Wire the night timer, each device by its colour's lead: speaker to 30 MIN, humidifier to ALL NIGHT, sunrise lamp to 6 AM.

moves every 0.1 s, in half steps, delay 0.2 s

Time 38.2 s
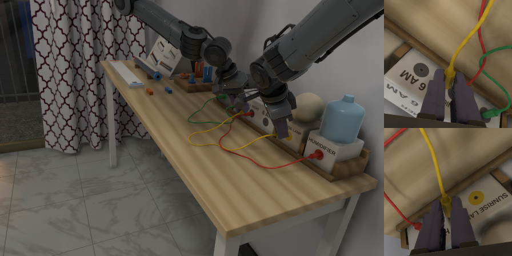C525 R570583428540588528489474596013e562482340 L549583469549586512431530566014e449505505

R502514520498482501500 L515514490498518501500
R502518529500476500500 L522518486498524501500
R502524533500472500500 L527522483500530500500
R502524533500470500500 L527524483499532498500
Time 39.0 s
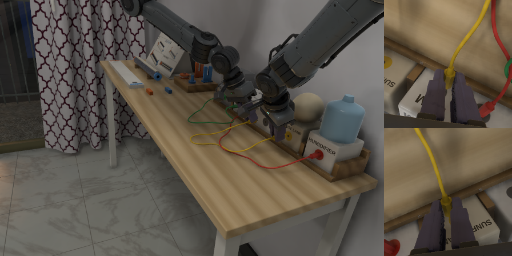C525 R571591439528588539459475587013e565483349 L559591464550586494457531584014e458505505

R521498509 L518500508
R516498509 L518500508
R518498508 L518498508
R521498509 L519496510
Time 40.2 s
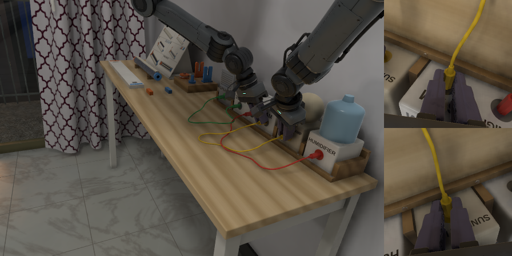C525 R578591442524589538457475587013e567482354 L566591467547588492458531585014e466504504

R496500497 L495498498
hold
R497500499
hold
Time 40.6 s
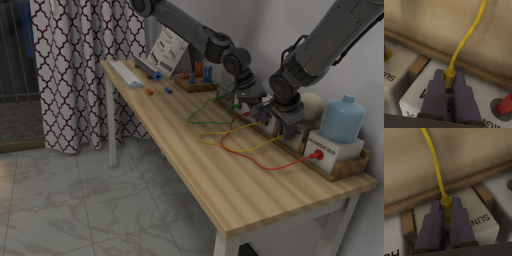C525 R578591442528588539457475587013e566483353 L566591467550586493458531585014e463504504

R497500499500500500519 L497500499500500500518
hold
hold
hold
L498500501
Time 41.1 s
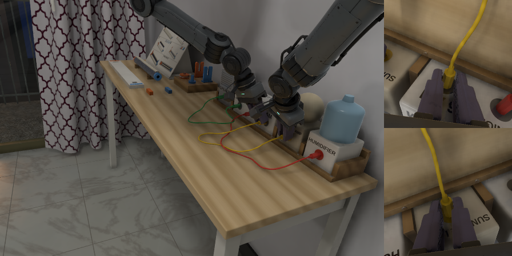C525 R577591442528588539457475587032e566483353 L565591467550586493458531585032e463504504

hold
R500498500 L498498501
R497490495 L494490501
R494478489e509486484 L487478500
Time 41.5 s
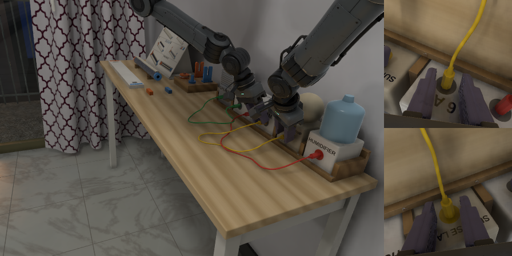C525 R577591442528588539457475587032e566483353 L565590467550586493458531585032e463504504

R484460479e512476468 L474462498
R472444470500500500540e510470451 L459446500500500500540
R462438459500500500540e505468443 L446438497500500500540
R456438456500500500540e502466440 L438436495500500500540
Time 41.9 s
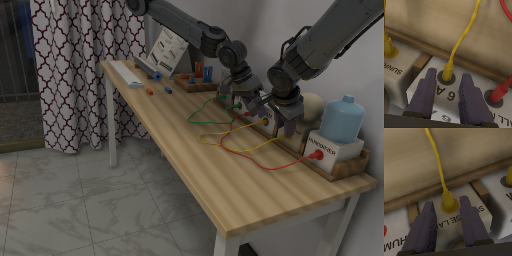C525 R574582437528588539457475587032e568478345 L559582467550586493458531585032e455504509

R458440457500500500540 L439440492500500500537
R463446461500500500539 L446446493
R471460472 L463460495
R482476484 L478476496e485492515
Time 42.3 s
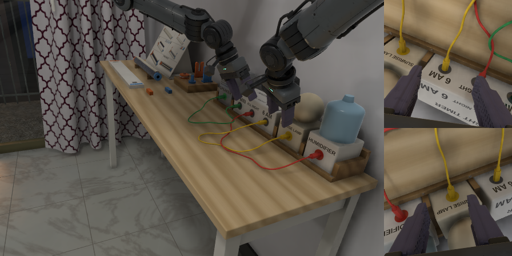C525 R564568427528588539457475587071e567471333 L545568465550586493458531585076e443501515

R493490492 L490490499e497496511
hold
hold
hold
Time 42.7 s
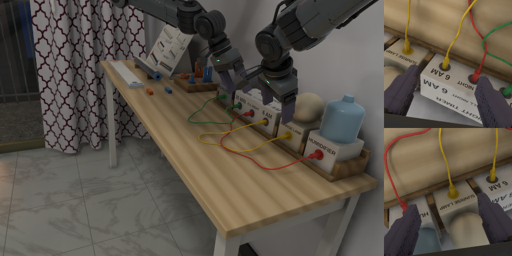C525 R562566426528588539458475587075e567470330 L543566465550586493458531585076e441500518

hold
hold
hold
hold
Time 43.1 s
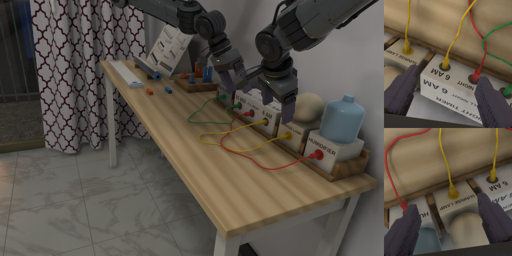C525 R562566426528588539457475587075e567470330 L543566465550586493458531585076e441500518

hold
hold
hold
hold
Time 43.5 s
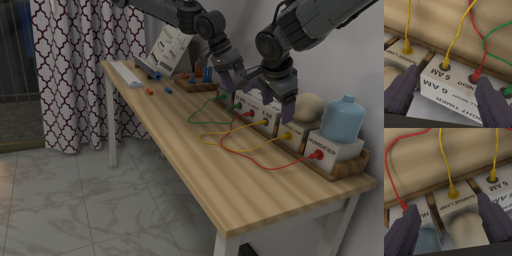C525 R562566426528588539457475587075e567470330 L543566465550586493458531585076e441500518

hold
hold
hold
hold
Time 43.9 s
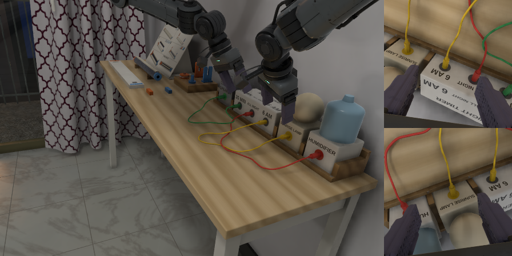C525 R562566426528588539457475587075e567470330 L543566465550586493458531585076e441500518

hold
hold
hold
hold
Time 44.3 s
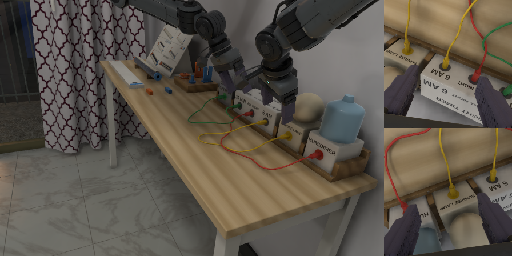C525 R562566426528588539457475587075e567470330 L543566465550586493458531585076e441500518

done
